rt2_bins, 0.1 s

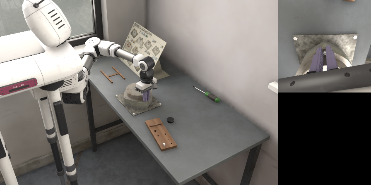R 620 -71 71, 0 0 -100, -98 -19 0, 9. Base. Camera -118 -1211 1065, 42 70 -57, 85 -52 0

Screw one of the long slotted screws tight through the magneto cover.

0 127 129 128 128 129 83 254 128 128 128
